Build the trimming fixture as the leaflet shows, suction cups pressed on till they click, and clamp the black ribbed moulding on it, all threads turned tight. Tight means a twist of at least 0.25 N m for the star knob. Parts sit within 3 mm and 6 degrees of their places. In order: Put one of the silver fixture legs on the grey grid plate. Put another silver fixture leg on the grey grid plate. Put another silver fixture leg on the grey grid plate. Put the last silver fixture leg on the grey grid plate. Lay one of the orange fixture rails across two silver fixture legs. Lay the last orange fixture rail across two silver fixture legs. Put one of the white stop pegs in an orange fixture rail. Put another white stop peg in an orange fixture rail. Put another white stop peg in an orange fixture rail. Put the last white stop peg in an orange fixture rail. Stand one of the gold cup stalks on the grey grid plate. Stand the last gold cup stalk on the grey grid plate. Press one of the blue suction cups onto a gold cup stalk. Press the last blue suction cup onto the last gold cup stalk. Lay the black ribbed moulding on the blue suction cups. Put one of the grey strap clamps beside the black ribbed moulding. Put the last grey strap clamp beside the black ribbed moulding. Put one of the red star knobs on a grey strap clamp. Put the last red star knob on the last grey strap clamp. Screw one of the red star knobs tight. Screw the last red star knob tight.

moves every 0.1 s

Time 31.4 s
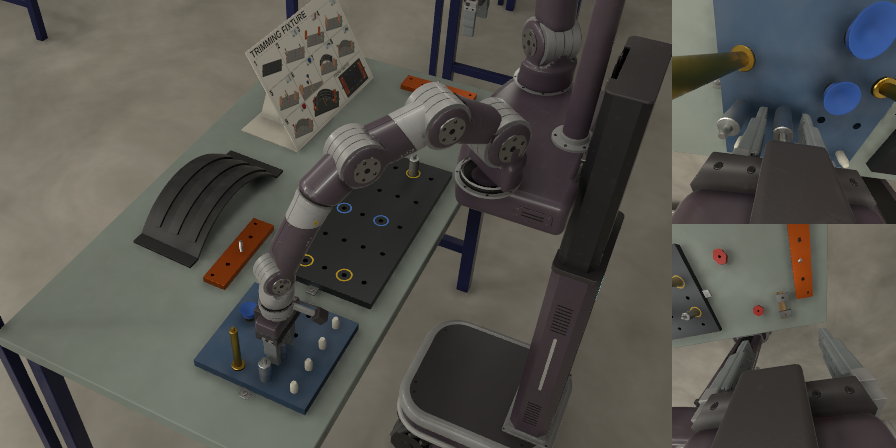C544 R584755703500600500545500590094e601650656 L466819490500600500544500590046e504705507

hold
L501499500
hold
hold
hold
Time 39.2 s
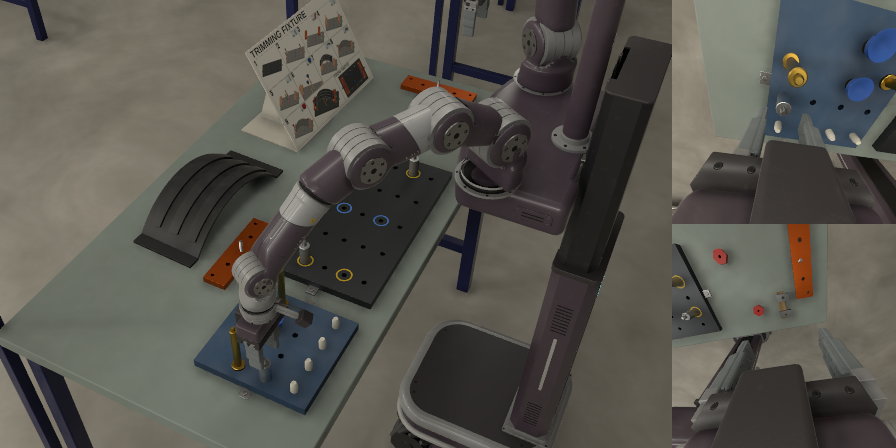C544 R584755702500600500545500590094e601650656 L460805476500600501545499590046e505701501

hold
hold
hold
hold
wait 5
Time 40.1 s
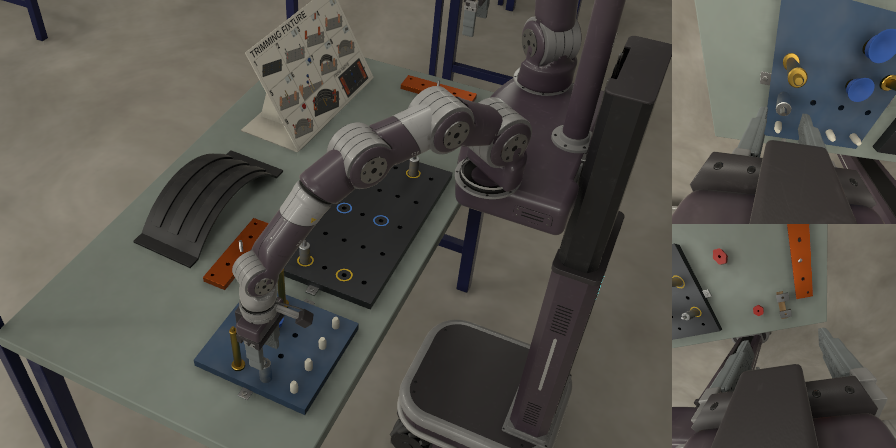C544 R584755703500600500545500590094e601650656 L460805476500600500545500590046e505701501

L501508501
L500519501
L500526500
L500527500
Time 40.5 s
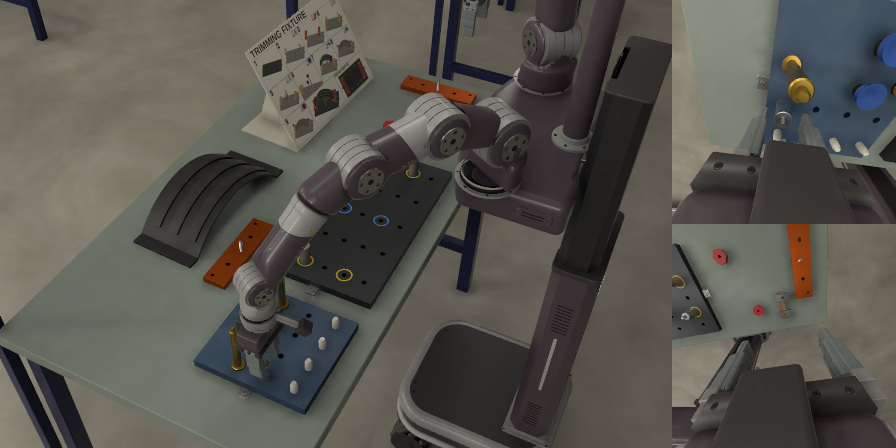C544 R584755703500600500545500590094e601650656 L459813477500600501545499590046e504707501

L501524500
L501518500
L501509500
hold
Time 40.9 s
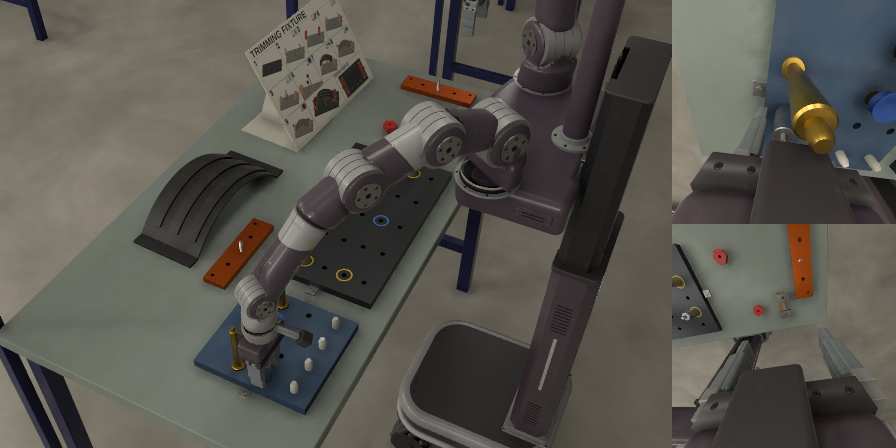C544 R584755702500600500545500590094e601650656 L459820476500600501545499590046e503714500

hold
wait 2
L501499500500500500467
hold
hold
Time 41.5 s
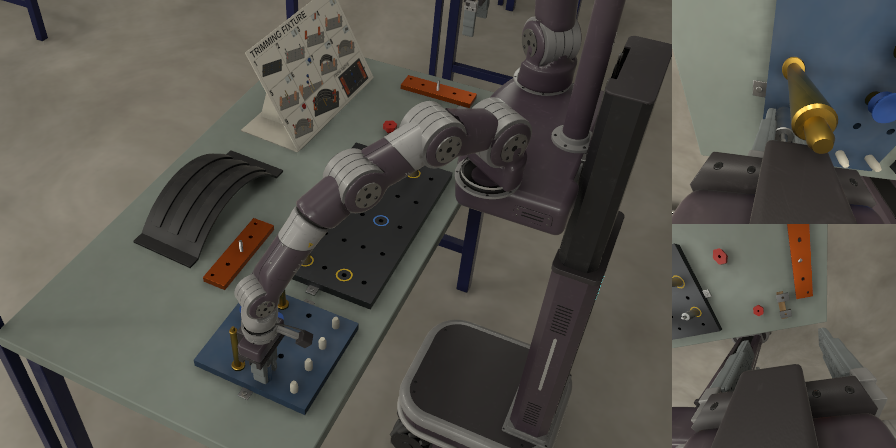C544 R584755702500600500545500590094e601650656 L459819477500600500545499590024e504714500

hold
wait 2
L501487500
L503475502
L509471514
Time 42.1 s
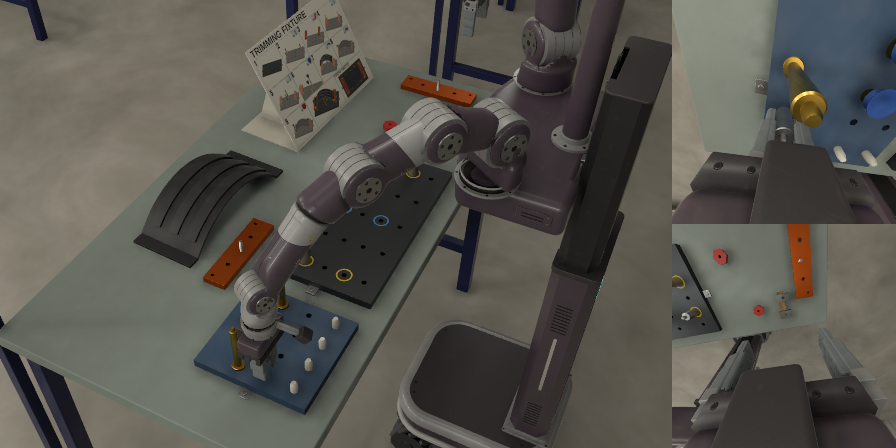C544 R584755702500600500545500590094e601650656 L459817476500600500545500590024e504709501

L517476528
L524486541
L528494548
L530499551
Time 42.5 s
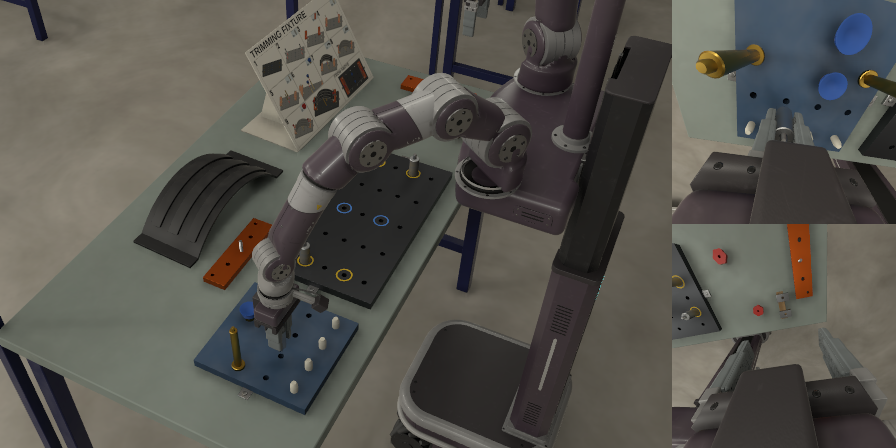C544 R584755703500600500545500590094e601650656 L468809491500600500544501590024e506695508

L530499551
L530499551
L530499551
L530500551
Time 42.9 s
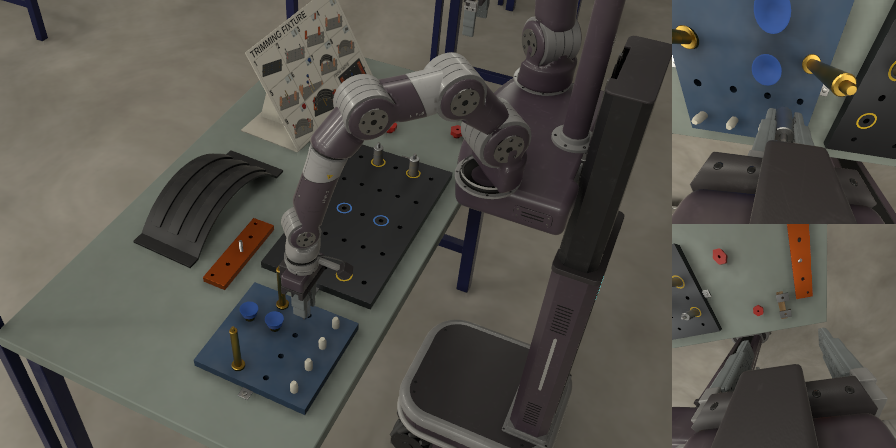C544 R584755703500600500545500590094e601650656 L480809512500600499544501590024e508688520

L530500551
L530500551
L530500550
L528500547
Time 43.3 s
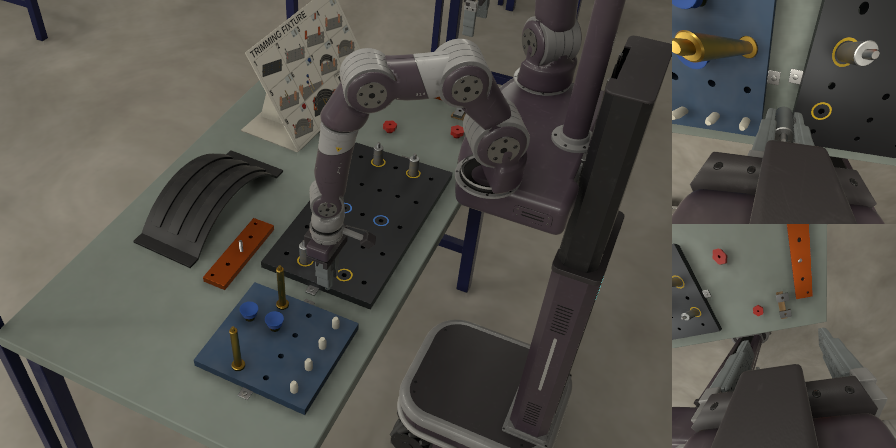C544 R584755703500600500545500590094e601650656 L492809532500600499544501590024e509684534

L525501542
L518505530
L511510517
L506508507
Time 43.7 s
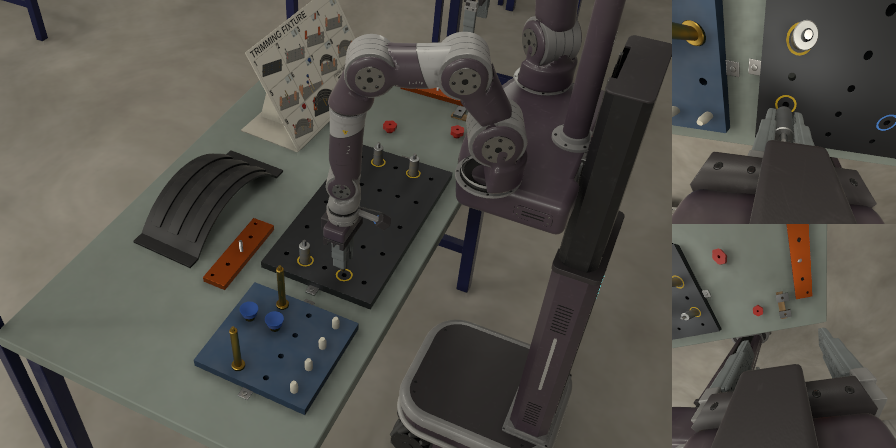C544 R584755703500600500545500590094e601650656 L499811545500600500544500590024e510685544

L502503502
hold
hold
hold
hold
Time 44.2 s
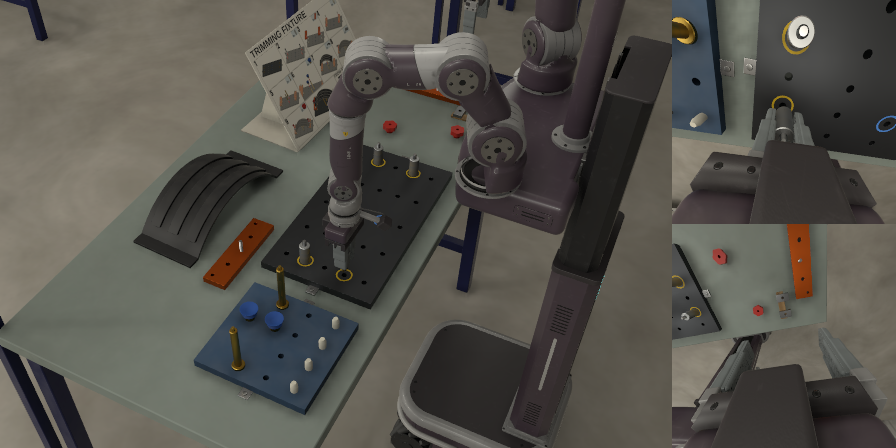C544 R584755703500600500545500590094e601650656 L500812546500600500544500590024e510686544

hold
hold
hold
L501499498
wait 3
L500503499
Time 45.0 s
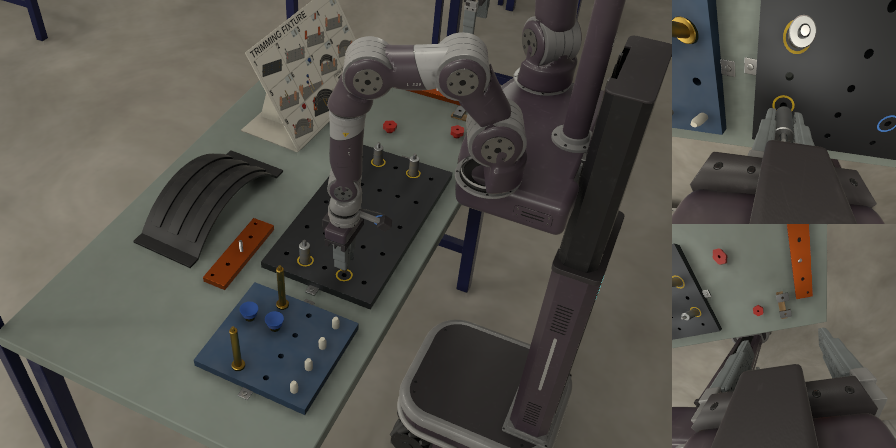C544 R584755703500600500545500590094e601650656 L500812546500600500544500590024e510686544

L500507498
L501507498
Re500499500 L501505498e502506498
L501505499e501506499
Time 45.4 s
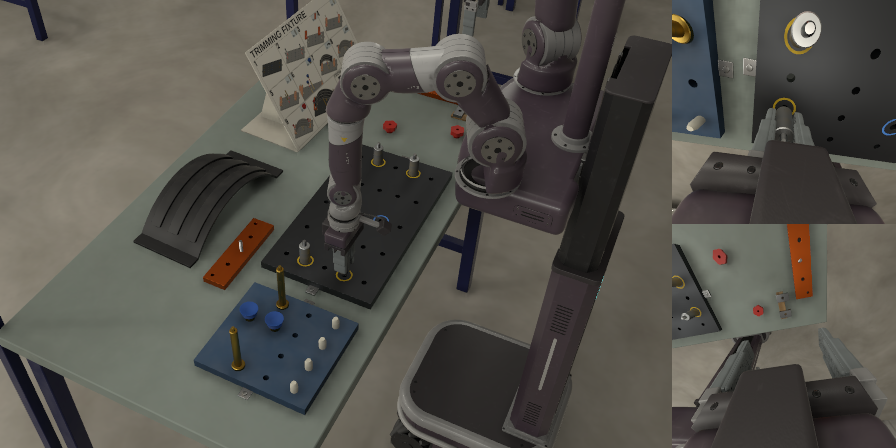C544 R584755703500600500545500590094e601650656 L499815545501600500544500590024e509689544

L501504499e500504499
L500503499e500503499
Le501500499
hold
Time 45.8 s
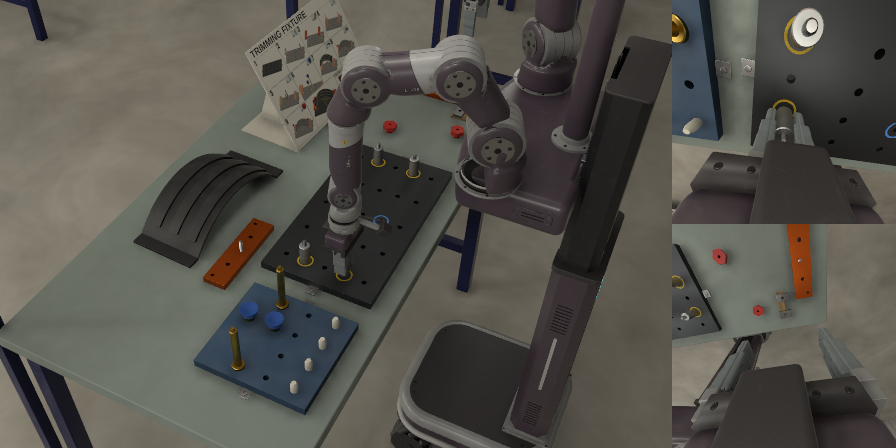C544 R584755703500600500545500590094e601650656 L500817545501600500544500590024e509690544

hold
Re500499500 L501504499e504506499
L501509499e503509499
Re500500499 L501507499e502508499
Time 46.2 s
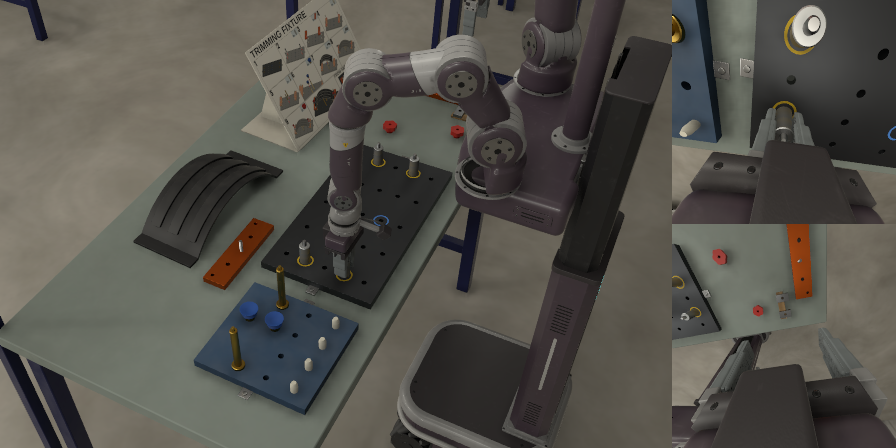C544 R584755703500600500545500590094e601650656 L500818545501600500544500590024e510693544

L501502499501500500522e500502499
Le500500499
hold
hold
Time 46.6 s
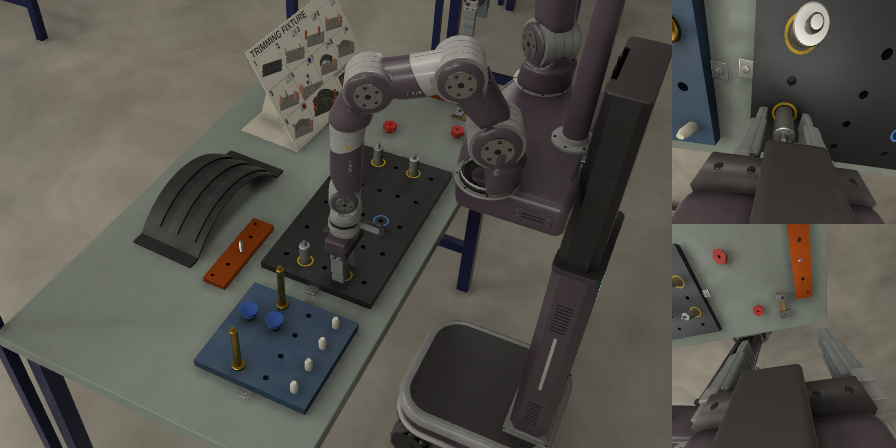C544 R584755703500600500545500590094e601650656 L500820545501600500544500590046e510693543

L500497500
L500488500
L501477499
L501468499
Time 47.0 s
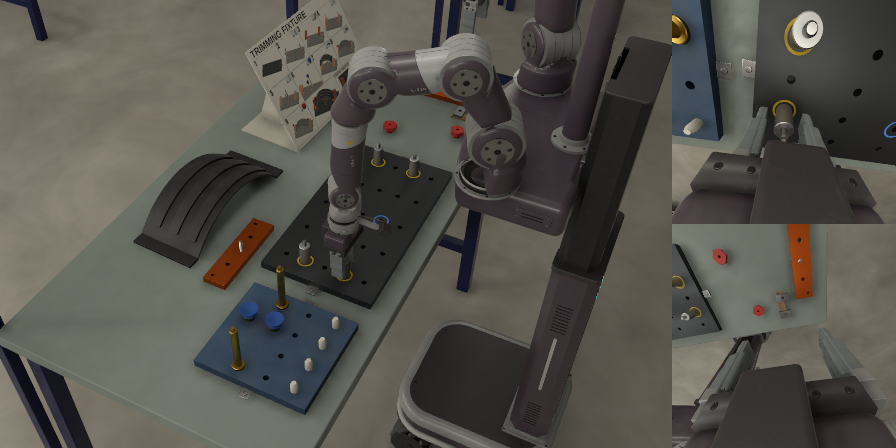C544 R584755703500600500545500590094e601650656 L499815545500600501544499590046e512689543

L499465500499499500504
L487471504499491500500
L474480508500480500506
L460492512500471500500
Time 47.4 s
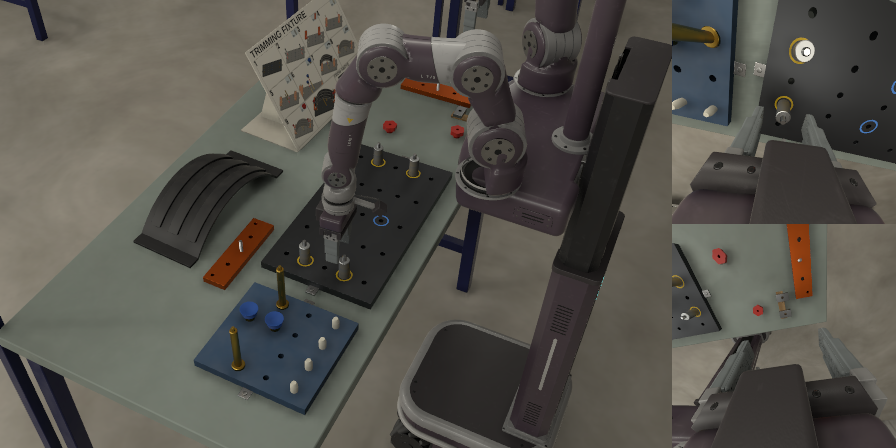C544 R584755703500600500545500590094e601650656 L494803547500600500532500595056e515679544

L451502515500465500506
L448508516500462500500
L448509517500461500507
L448508517500461501500
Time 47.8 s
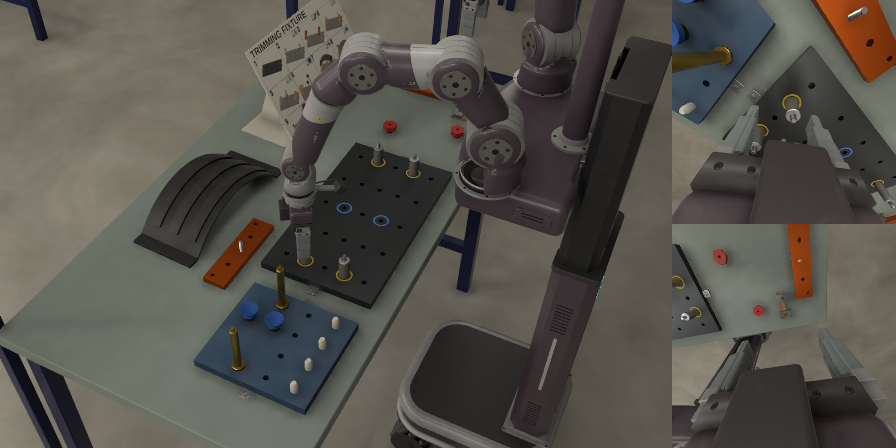C544 R584755703500600500545500590094e601650656 L473806554501600500480501598069e507687548

L448508517500461501506
L448508516500462502500
L448508516500462502505
L451508515501464502500
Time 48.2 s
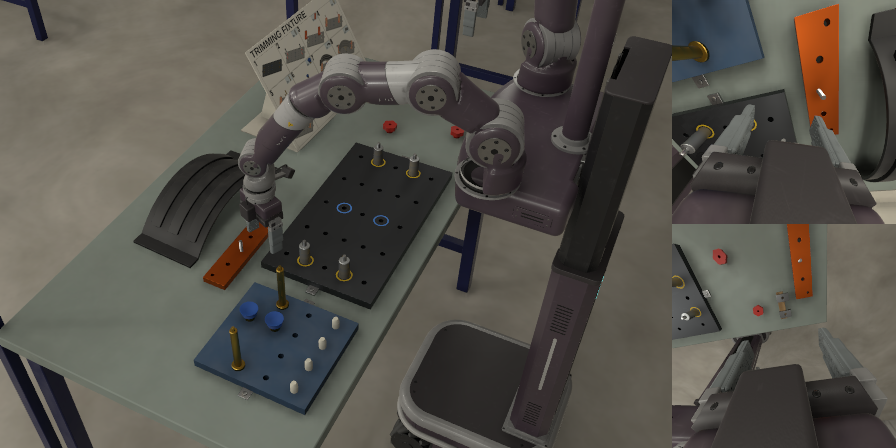C544 R584755703500600500545500590094e601650655 L452809561501600499431501573080e498701552

L458508513501469502500
L471510509500479502500
L484512505500488501500
L493509502500495501500
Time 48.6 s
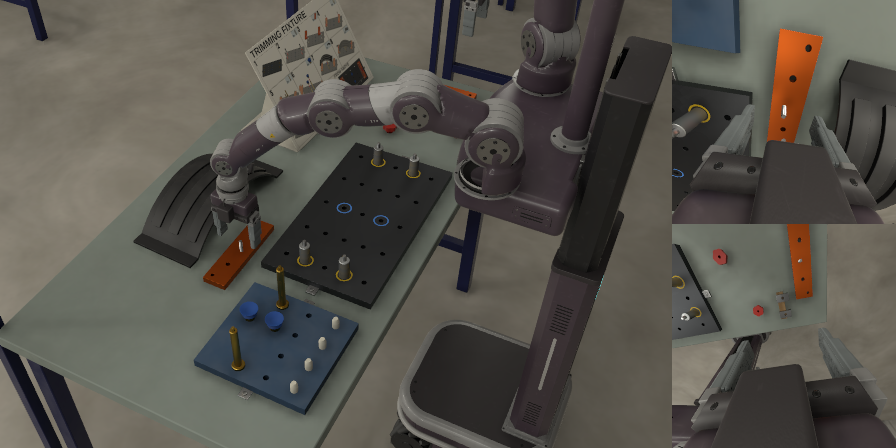C544 R584755703500600500545500590094e601650655 L439813565501600500411501546080e494716554

hold
hold
hold
hold
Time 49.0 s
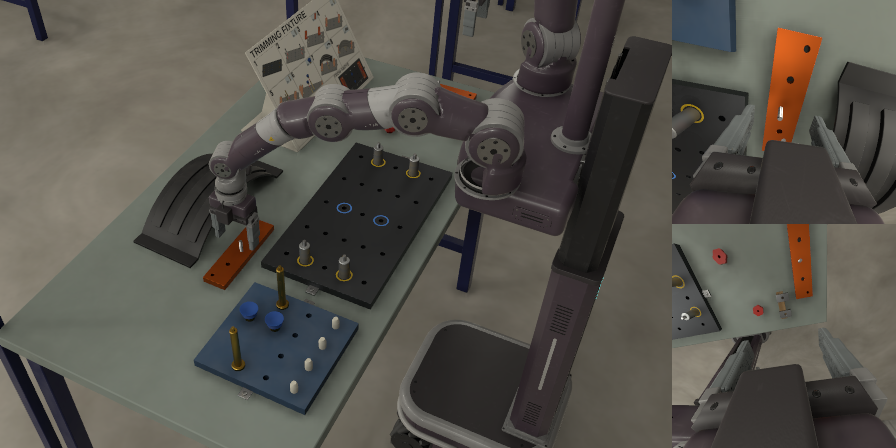C544 R584755703500600500545500590094e601650655 L438815566500600500411500545080e494717554

hold
hold
L502508502501500500500
L502517504
L502523503
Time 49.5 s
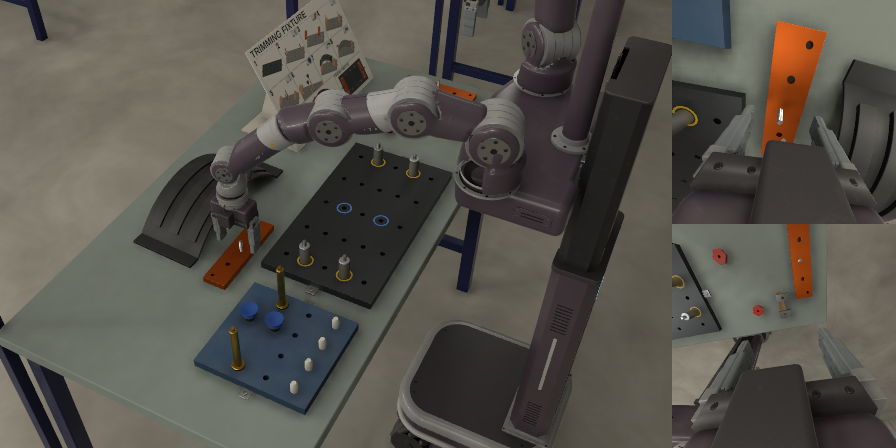C544 R584755703500600500545500590094e601650655 L438819567501600500411501545080e494721554

L501524501
L501522500
L501517499
L500508499
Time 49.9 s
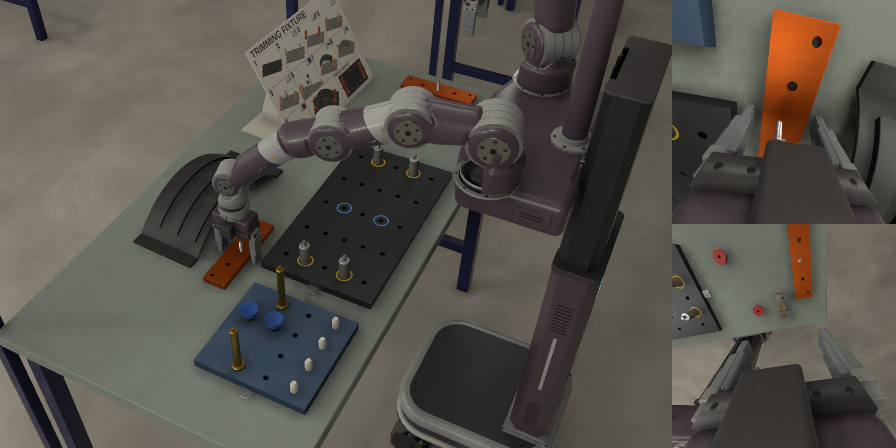C544 R584755703500600500545500590094e601650655 L439828567501600500411501545080e494730554

L500502499
hold
L501500500
hold
L501500500500500500466
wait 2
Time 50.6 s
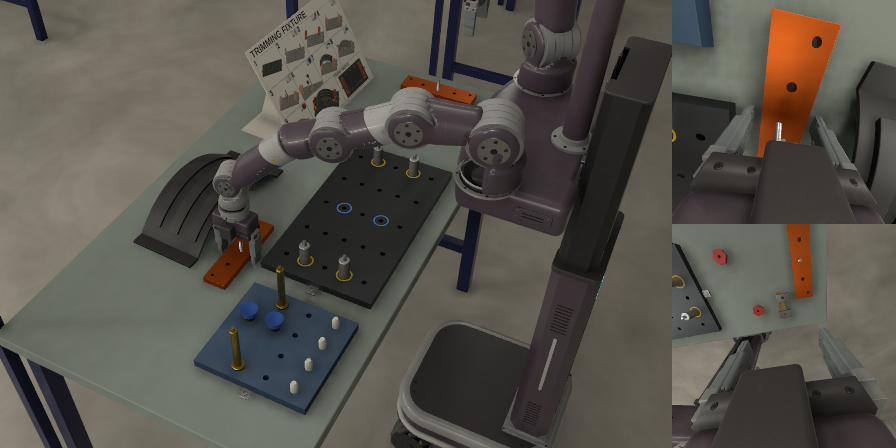C544 R584755703500600500545500590094e601650656 L438828567500600501411500545080e494731554

hold
hold
hold
hold
hold
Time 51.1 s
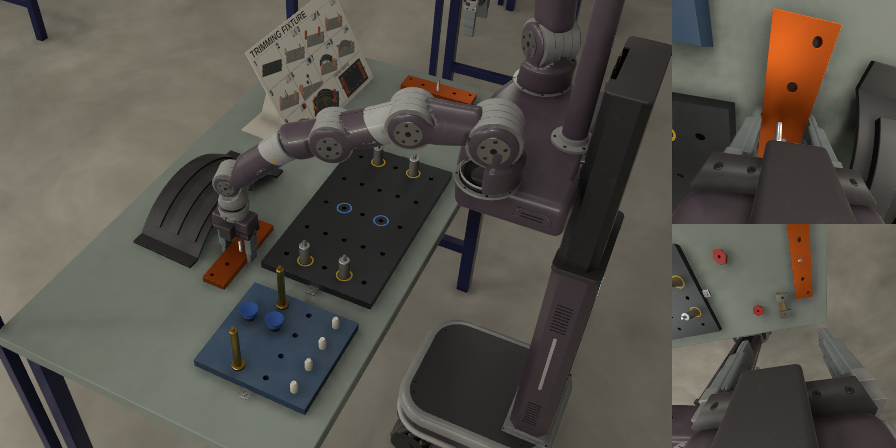C544 R584755703500600500545500590094e601650655 L438828567500600500411500545058e494731554

L502489499
L502476499
L500459499
L504449498500503500500
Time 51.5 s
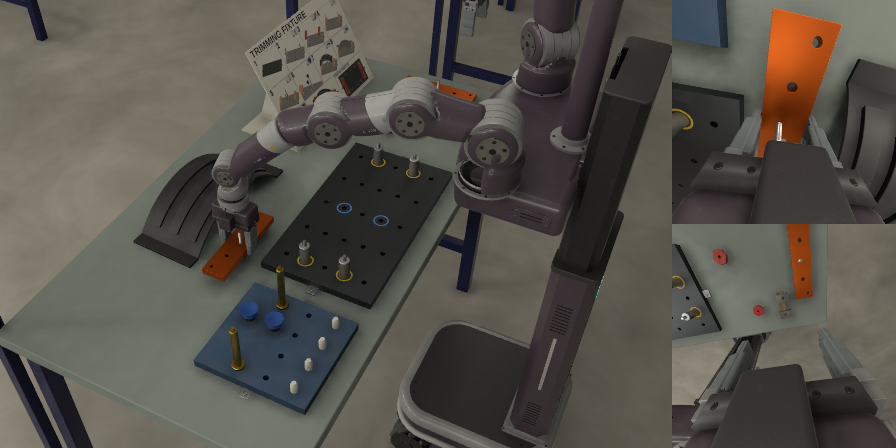C544 R584755703500600500545500590094e601650655 L439818567500600500411500545058e494722554

L515450495500514500500
L528459492500525500500
L537474489500532500500
L540484487500535499500
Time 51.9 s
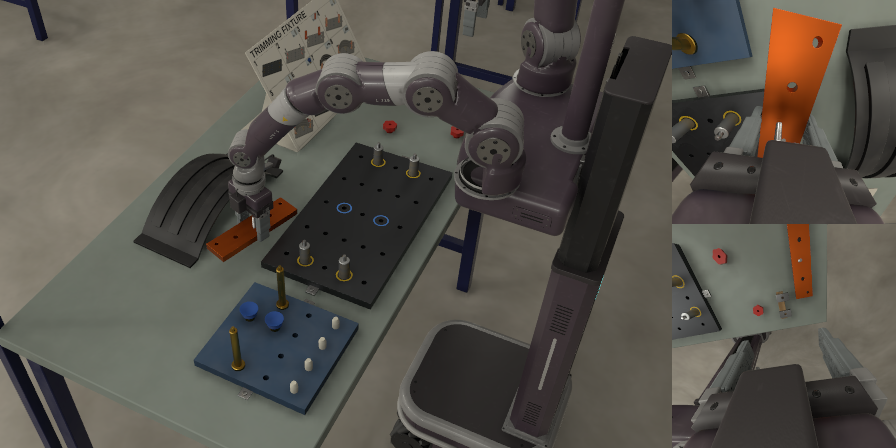C544 R584755703500600500545500590094e601650655 L450805563499600501434499575058e498700553

L542491487500536499500
L542492487500537499500
L542493487500537499500
L542493487500537499500
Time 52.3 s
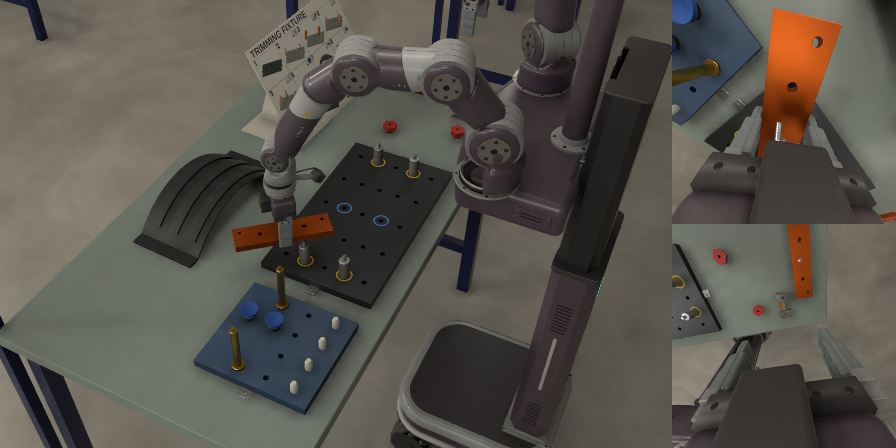C544 R584755703500600500545500590094e601650655 L467803558500600501481499598058e505689550

L542493487499536500500
L541493487499536500500
L538493488500533499500
L533495489500529499500
